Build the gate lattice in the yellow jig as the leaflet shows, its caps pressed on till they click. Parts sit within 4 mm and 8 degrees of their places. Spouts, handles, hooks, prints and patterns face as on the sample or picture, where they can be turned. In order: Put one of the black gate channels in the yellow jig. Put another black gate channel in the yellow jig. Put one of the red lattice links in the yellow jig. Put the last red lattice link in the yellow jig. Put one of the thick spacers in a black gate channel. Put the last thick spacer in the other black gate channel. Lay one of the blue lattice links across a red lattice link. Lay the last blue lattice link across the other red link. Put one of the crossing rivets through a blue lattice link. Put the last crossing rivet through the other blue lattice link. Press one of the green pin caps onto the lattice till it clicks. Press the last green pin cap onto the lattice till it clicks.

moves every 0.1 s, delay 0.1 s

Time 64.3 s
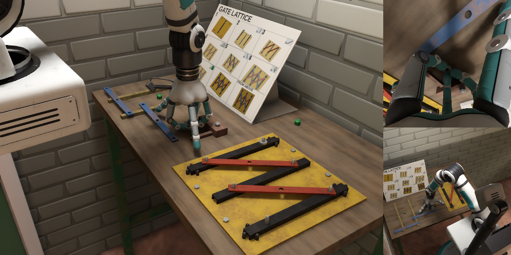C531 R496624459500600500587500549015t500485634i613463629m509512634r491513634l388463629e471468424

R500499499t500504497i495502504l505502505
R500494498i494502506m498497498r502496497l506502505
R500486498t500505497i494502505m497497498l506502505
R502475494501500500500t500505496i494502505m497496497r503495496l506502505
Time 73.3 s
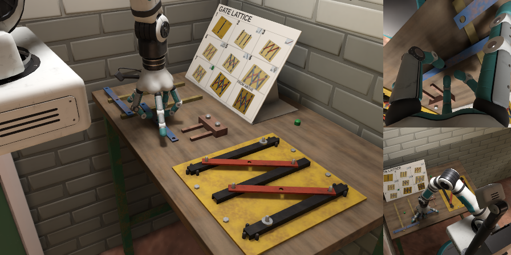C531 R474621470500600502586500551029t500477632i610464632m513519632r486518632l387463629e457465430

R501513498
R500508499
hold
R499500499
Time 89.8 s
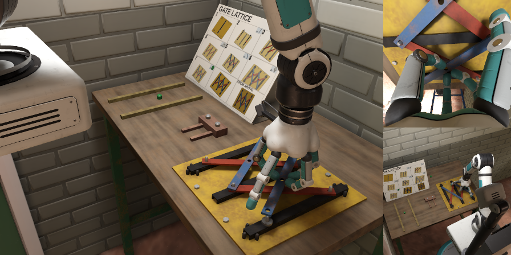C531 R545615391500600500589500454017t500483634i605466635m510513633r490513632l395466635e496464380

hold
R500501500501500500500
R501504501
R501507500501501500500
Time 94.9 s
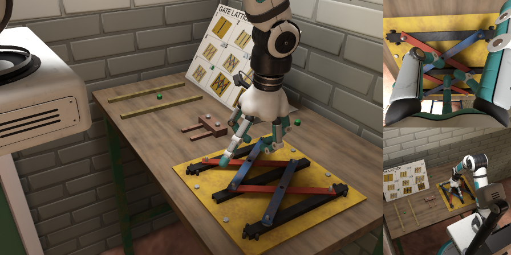C531 R532609420497600504590505456028t500478633i613464629m513518632r487517633l387464629e486459396

R476500549499499499500
R477500550499499499500
R478502549499499498500
R478505547499499499500
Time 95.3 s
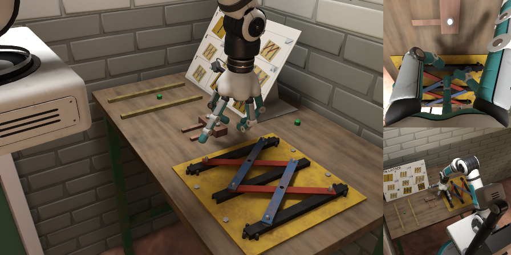C531 R522609443499600501590502457028t500478633i613464629m513518632r487517633l387464629e480461409

R483512535500499499500
R490517521500499499500
R496513508
hold
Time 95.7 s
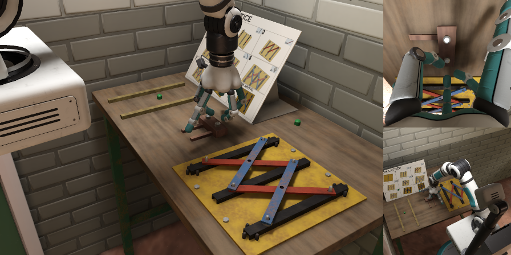C531 R516615456500600499591500459028t500478633i613464629m513518632r487517633l387464629e478467417

hold
hold
hold
hold
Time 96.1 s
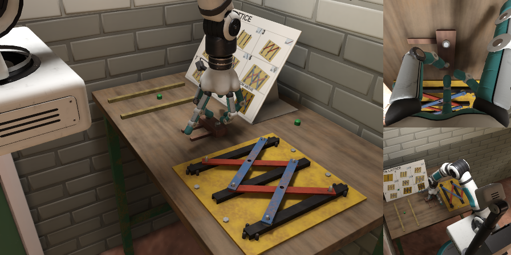C531 R516616456500600500591500459028t500478633i613464629m513518632r487517633l387464629e478467417

hold
R500499498
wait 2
R499507498
R499514498
R500514498
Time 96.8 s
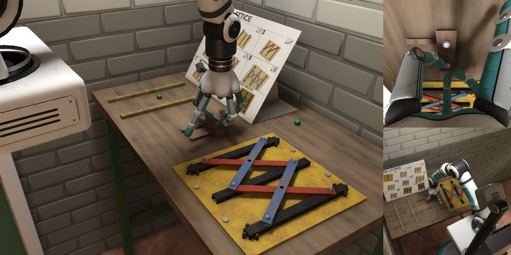C531 R516619456500600500591500459028t500478633i613464629m513518632r487517633l387464629e479469418

R500509499
hold
hold
hold
Rt500502500m499499500r501499500
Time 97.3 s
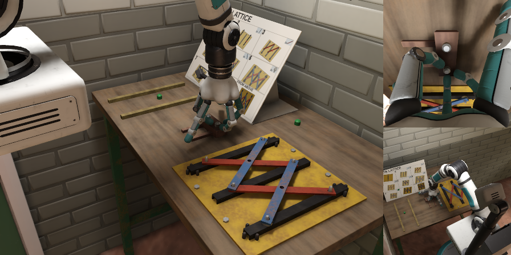C531 R516621456500600500591500459027t500479632i613464629m513517632r488517632l387464629e480471418

Rt500505500m497496500r503496500
hold
R500500499t500505500m497496500r503496500
Rt500505500m497496500r503496500
Rm497496500r502496500
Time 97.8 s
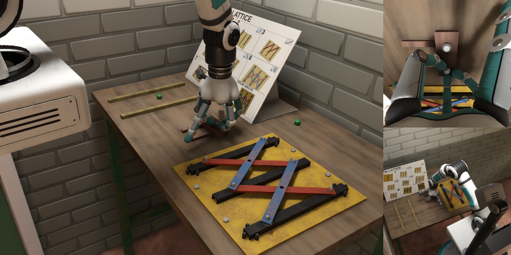C531 R516621456500600500591500459015t500485632i613464629m510513632r491513632l387464629e480471418

Rt500504500r502496500
Rt500500499m499500500r500499500
Rt500503498i498500502m498498498r502498498l501500501
Rt500506495i495501504m497496496r503496496l504501504
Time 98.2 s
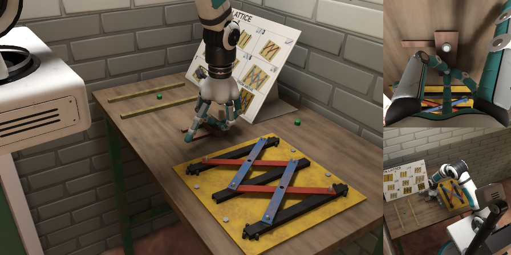C531 R516621456500600500591500459012t500486632i613464629m509511633r492511633l387464629e480471418

R500499498t500508494i494502505m496495495r504494495l507502506
R500493498i494502505l507502506
R500487499t500507495i494502505l506502505
R500481497i494502505m496495496l506502505
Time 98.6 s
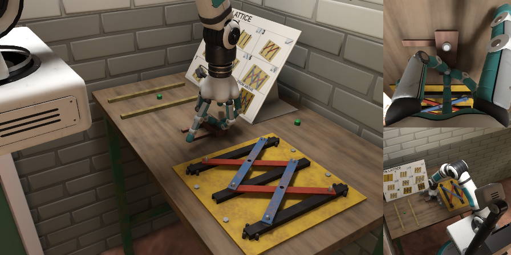C531 R516619456500600500591500459011t500488632i606466635m508511632r492511632l394466636e479469417

R502478492i494502505l506502505
R507478480i494502504
R512480467500500501500
R515487458
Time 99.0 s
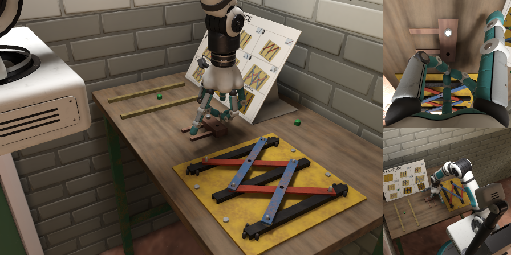C531 R519610448500600500591500459010t500488631i599468641m508511632r492511632l400468640e478461410

R517493454i496501502r504494495
R517498453i495501503
R517499453
R516502454i496501502
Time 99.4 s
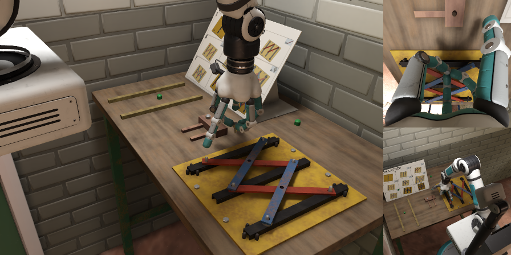C531 R526609428499600500591501459010t500488631i594469643m508511632r492511632l400468640e483458400

R516505458
R511510469
R506513481i498501501
R502509491
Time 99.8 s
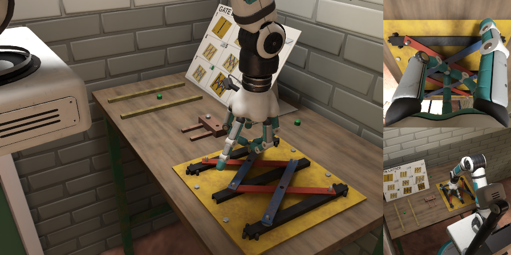C531 R532613415499600500591501459010t500488631i592470644m508511632r492511632l400468640e488460393

hold
hold
hold
hold
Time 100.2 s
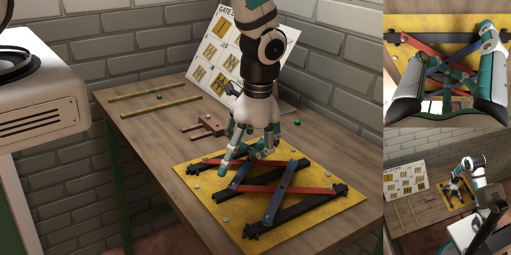C531 R532614414499600500591501459010t500488631i590470645m508511632r492511632l400468640e489461393

hold
R500501500500500499500
R500503501
R499506500
R499507500
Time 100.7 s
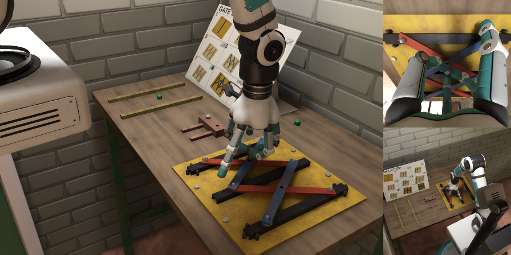C531 R532615414500600500591500459010t500488631i590470645m508511632r492511632l400468640e489461394

R500507499
R500507499i499501500r505495495
R500507499
R500505499
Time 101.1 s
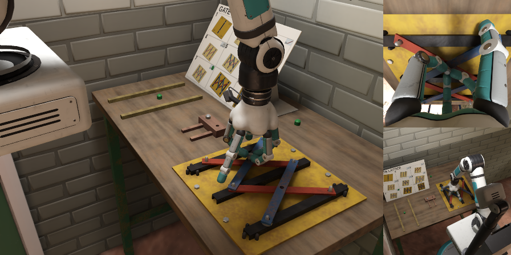C531 R532619414500600500591500459010t500488631i590471645m508511632r492511632l400468640e491464395

R500502499
hold
hold
R500500500t500503498m498497498r502497498
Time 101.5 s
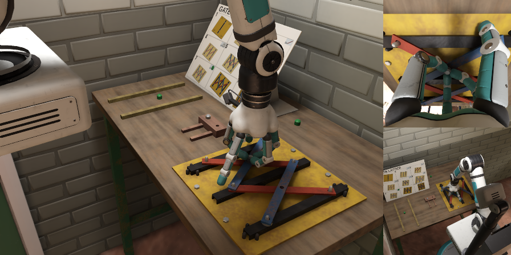C531 R532620414500600500591500459010t500488632i589471645m508511632r492511632l400468640e492465395

Rt500500499m500499500r500499500
R499500499t500499500m500501500r500501500
Rm501501500r500501500
Rt500499499r500501499
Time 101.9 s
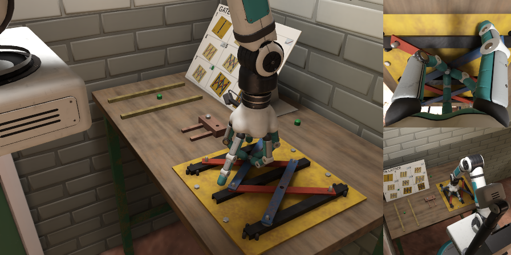C531 R532620414500600500591500459013t500486632i589471645m509512632r492512632l400468640e492465395

Rm501501499r499501499
Rt500495499i501499499m503504499r497504499l499500499
Rt500494500i511496494m503505500r497504500l493498495
Rt500495501i513495492m502504501r497503501
